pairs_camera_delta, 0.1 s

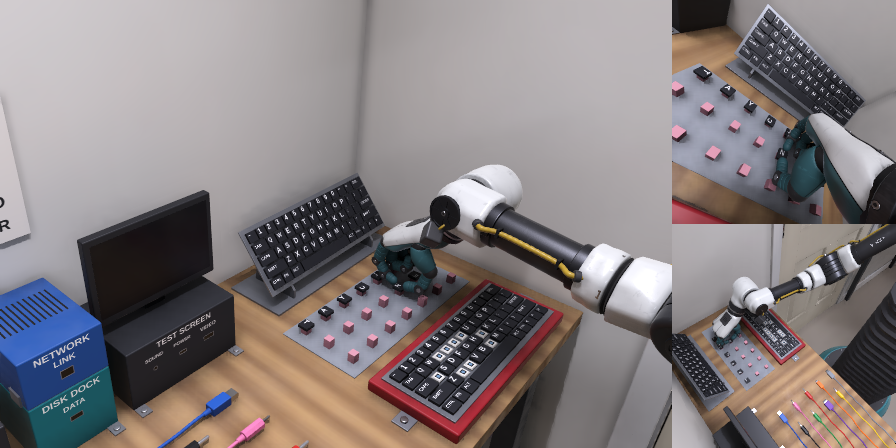R 100 99 952, -5 87 49, -77 -35 54, 4, tips 18 33 106, 18 60 108, 6 44 68, -10 40 61, -21 40 55. Base. Camera 1360, 5 -87 -49

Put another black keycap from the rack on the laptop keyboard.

position x=+1 y=-3 z=-1 grip=-4 thumb thumb_x=+0 thumb_y=+2 thumb_z=-1 index index_x=+1 index_y=-3 index_z=-2 middle middle_x=+0 middle_y=+0 middle_z=-1 ring ring_x=+0 ring_y=+1 ring_z=-1 little little_x=+1 little_y=+0 little_z=+0 | base forward=+0 left=+0 turn_left=+0.0
